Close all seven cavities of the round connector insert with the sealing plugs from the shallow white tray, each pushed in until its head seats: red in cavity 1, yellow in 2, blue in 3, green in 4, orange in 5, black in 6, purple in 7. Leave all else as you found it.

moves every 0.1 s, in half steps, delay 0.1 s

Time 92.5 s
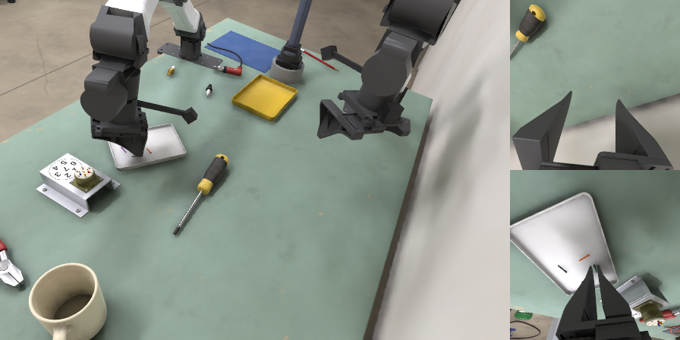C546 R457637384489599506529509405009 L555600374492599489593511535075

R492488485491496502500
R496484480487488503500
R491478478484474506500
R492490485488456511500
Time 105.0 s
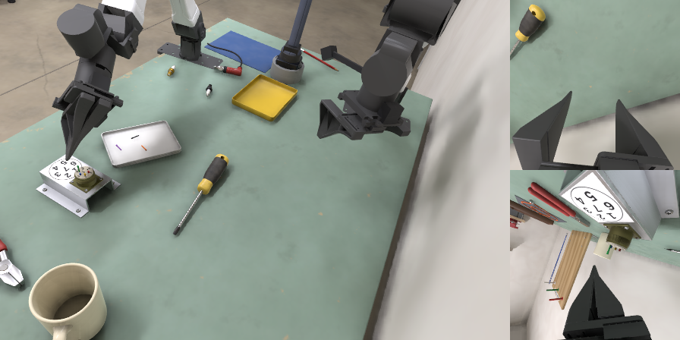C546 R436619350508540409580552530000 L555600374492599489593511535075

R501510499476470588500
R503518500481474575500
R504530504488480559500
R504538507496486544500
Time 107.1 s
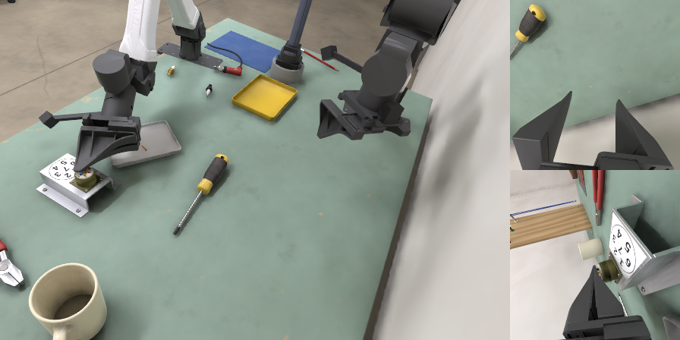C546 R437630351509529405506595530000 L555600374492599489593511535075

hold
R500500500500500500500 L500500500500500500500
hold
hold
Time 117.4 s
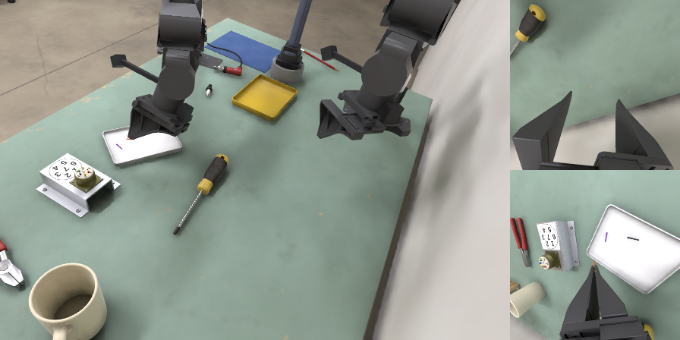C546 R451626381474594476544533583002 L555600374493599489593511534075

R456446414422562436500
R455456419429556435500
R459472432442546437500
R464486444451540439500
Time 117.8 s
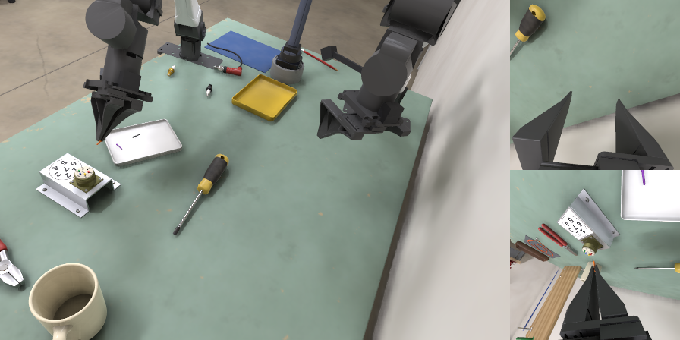C546 R443617365495578438587535536002 L555600374493599489593511534075

R472500456461532444500
R478510466470524451500
R486524478481516461500
R492540488492512470500
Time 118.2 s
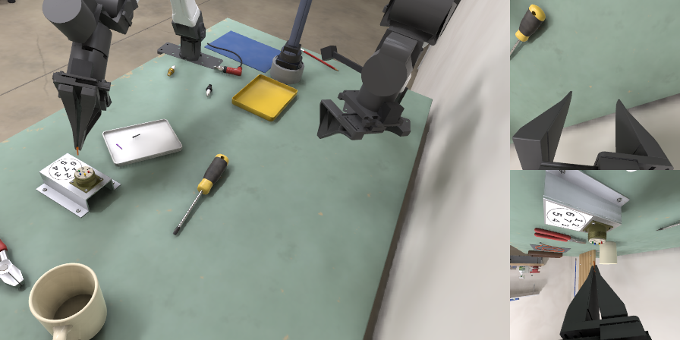C546 R438617356505560420599506511002 L555600374493599489593511535075

R499548501500508479500
R501546507504504486500
R502530509503502492500
hold
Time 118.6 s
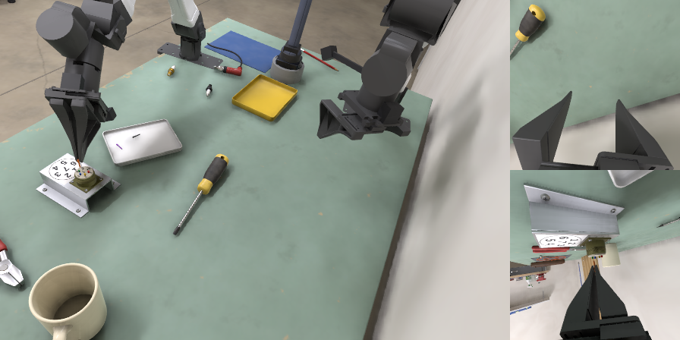C546 R438624356509558419600493507002 L555600374493599489593511535075

hold
hold
R499504501503498500500
R500504503
R500508506503500500500
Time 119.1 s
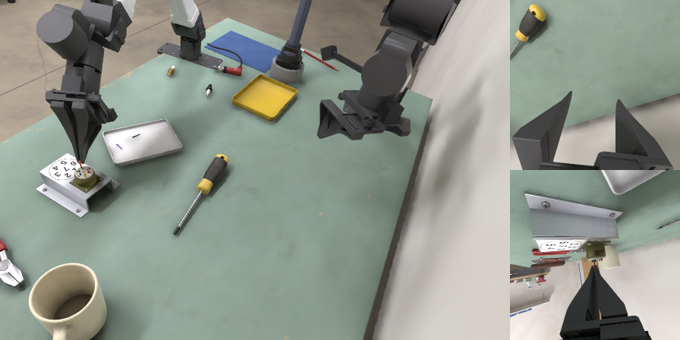C546 R438625357510559420599493507002 L555600374492599489593511534075

R497514508
R495512507501502499500
hold
hold
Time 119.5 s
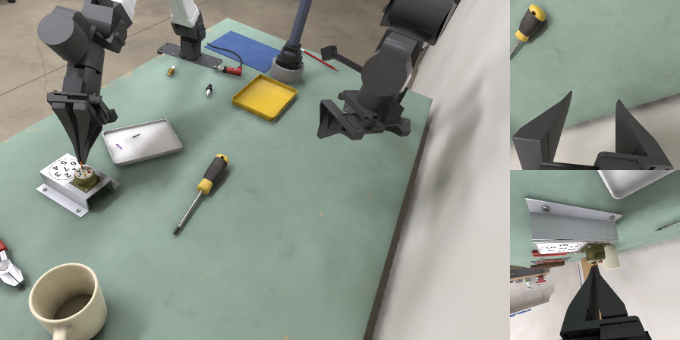C546 R438626357510559420599492507002 L555600374493599489593511535075

R501508507504500499500
R501508507506498500500
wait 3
R499512508
R499516508
R502520509
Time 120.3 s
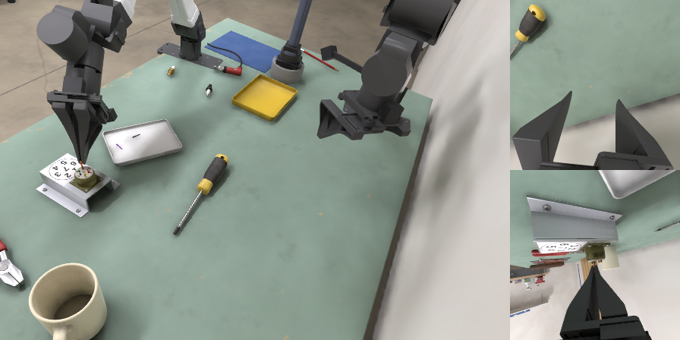C546 R438625357510559420599493508002 L555600374493599489593511535075

R502522509
hold
hold
hold
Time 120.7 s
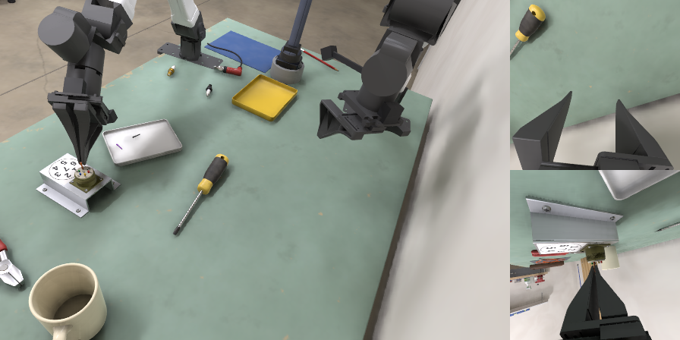C546 R439626357510559420599493508002 L555600374493599489593511535075

R501522510
R501524510
R501526510
R501528510
hold
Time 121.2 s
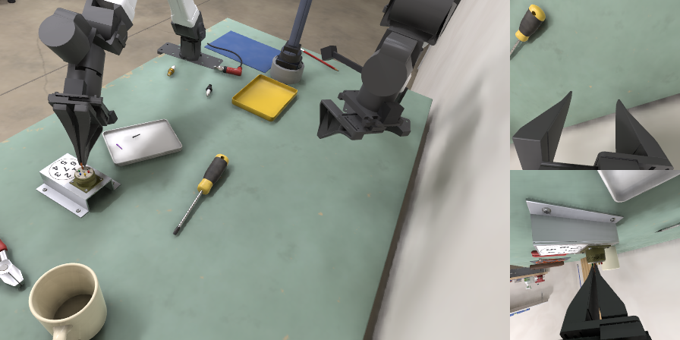C546 R439627357510558420599493508002 L555600374493599489593511535075

hold
hold
R501526510506500498510
R501526510506500498507
hold
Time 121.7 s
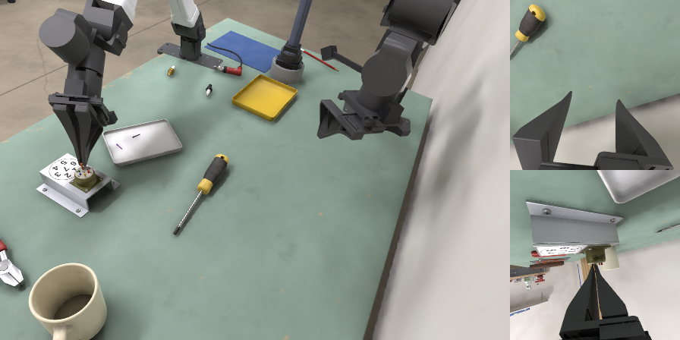C546 R438627357510558419599493508012 L555600374493599489593511535075

R499524508507502499500
R500508506
R497480497503500500500
R496468493499502501500
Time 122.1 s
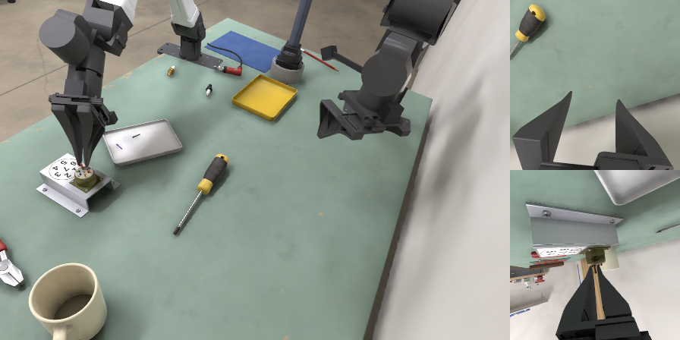C546 R439627357511559420599493508009 L555600374493599489593511535075

R494470490495506497500
R495478488492516485500
R498474483486528472500
R494474481482542455497
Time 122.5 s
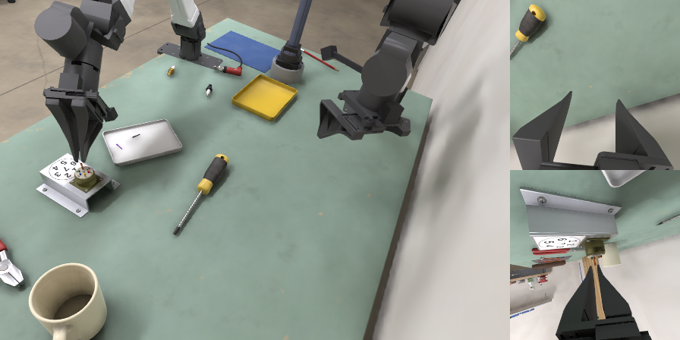C546 R438623356509557418599489503009 L555600374493599489593511535075

R493478483480552438500
R492484485478558426500
R494490490475558418497
R495494494475556415500
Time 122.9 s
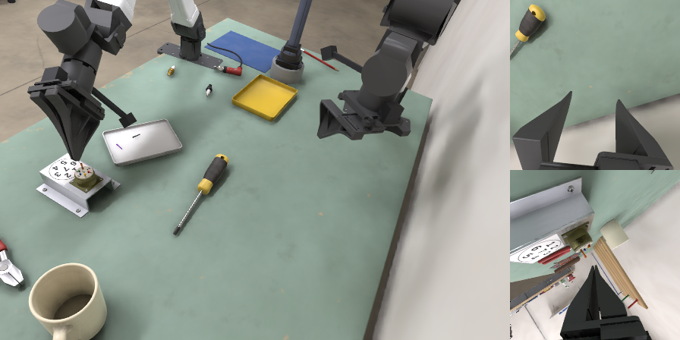C546 R437620352500544410584451476002 L555600374493599489593511535075

R496498496475550415500
R497504497478544421500
R500516500482536431500
R500524503487528440500
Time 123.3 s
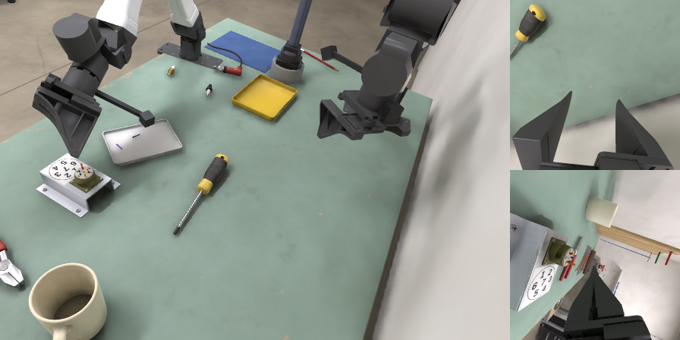C546 R437619351490532406533412467000 L555600374493599489593511534075

R497530505491522454500
R498530504496516466500
R500528506499510477500
R503520503501506486500
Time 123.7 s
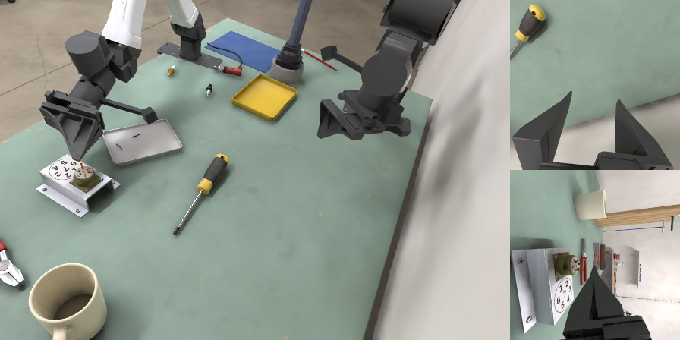C546 R437623352485530406496405471000 L555600374493599489593511535075

hold
R501506501
hold
hold
R507508502501498499500
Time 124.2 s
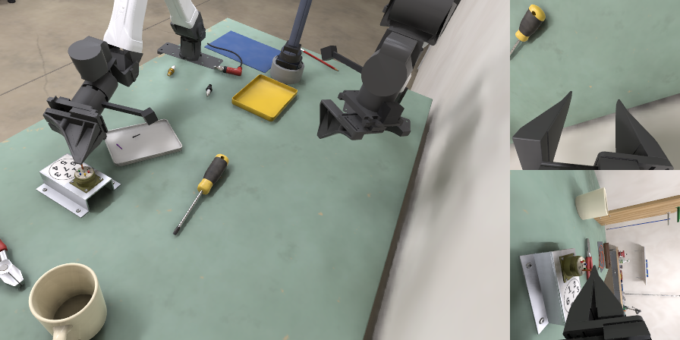C546 R437625352485531406490405471000 L555600374493599489593511535075

R508514503500496497500
R508524506503496497500
R508536506506498498500
R504544510509500498500
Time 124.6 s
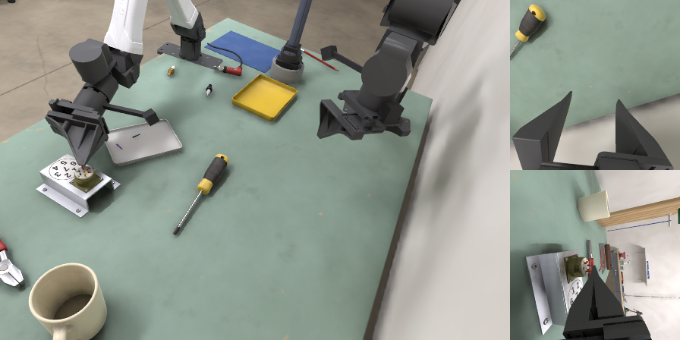C546 R438626352487531406490405470000 L555600374493599489593511535075

R503556513513500497500
R506562516516500497500
R509570519519500497500
R506578522520500496500
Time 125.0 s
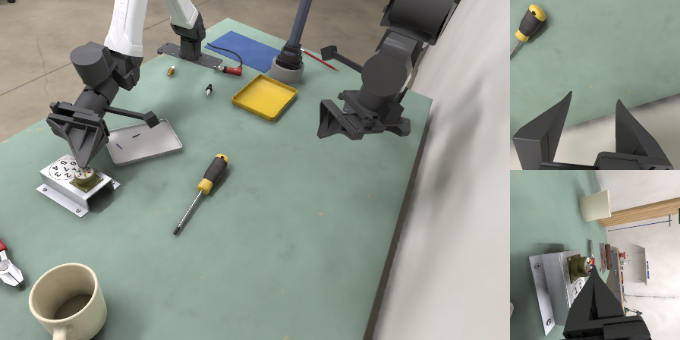C546 R438628352486531406490405470000 L555600374493599489593511535075

R507584526523500496500
R510586526524500494500
R507586529527500495500
hold
hold
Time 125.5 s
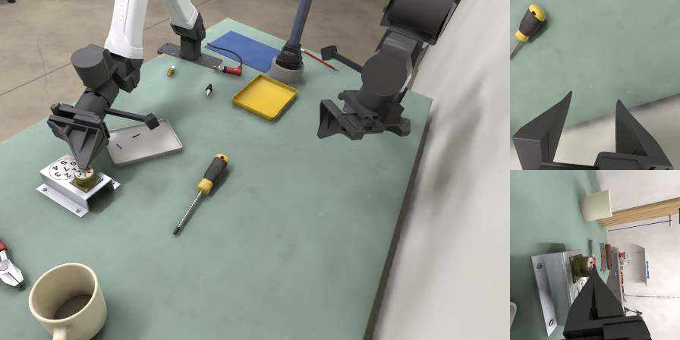C546 R438629352486530406490405471000 L555600374493599489593511535075

R506544519518500500510
R501504513512500505500
R503506524525498507500
R511510536536494511500
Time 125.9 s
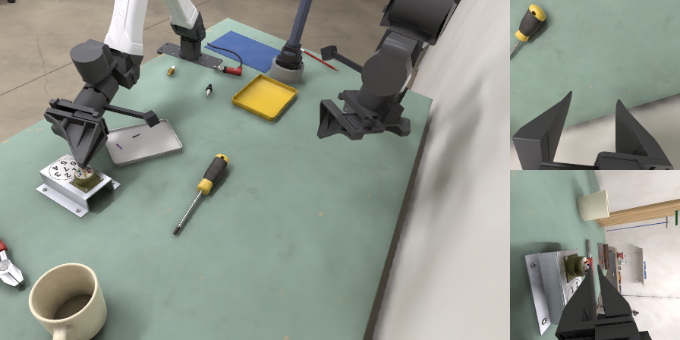C546 R438626353485531406493405470010 L555600374493599489593511535075

R512502553547490520500
R518502569555486526500
R522498582562478531500
R523502592569470533500
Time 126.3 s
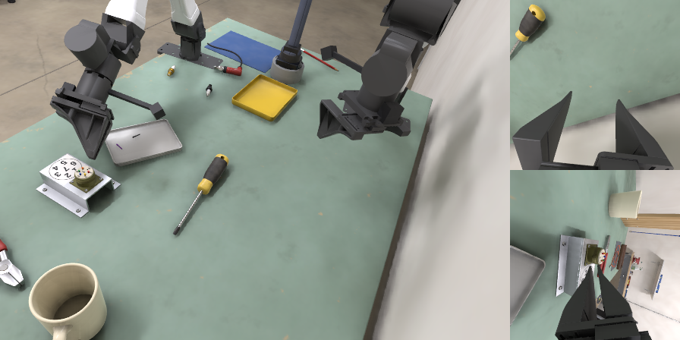C546 R441629364486558420509420440010 L555600374493599489593511535075

R525508601574460533500
R529516608577454530500
R532520605576450526500
R528522592570450521500
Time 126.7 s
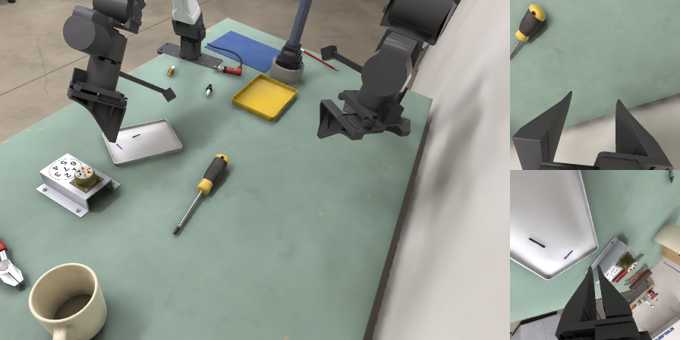C546 R446632384488588455542463417010 L555600374493599489593511534075

R523524571559456515500
R516524555546464510500
R509518532531476505500
R505512514518486503500
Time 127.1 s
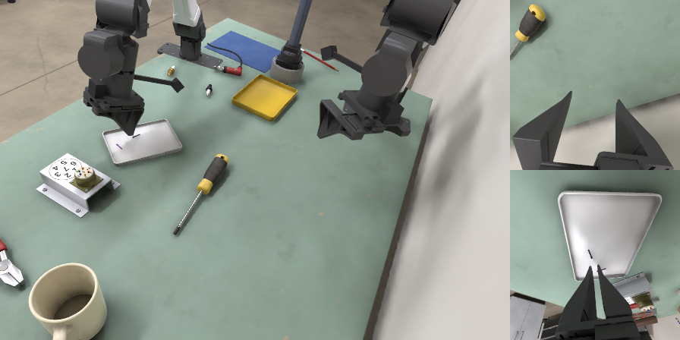C546 R450636397487598487567499426010 L555600374493599489593511535075

R501506501
hold
hold
R504508499499498499500
R507514496499496499500
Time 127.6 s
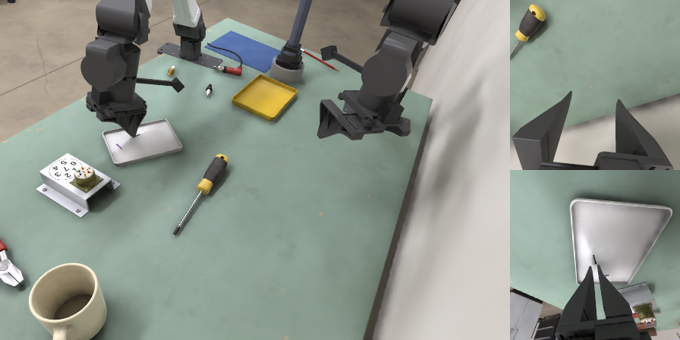C546 R450637398487599491570503428010 L555600374493599489593511535075

R506516498499496499500
R504512499
R504512502
R503512503
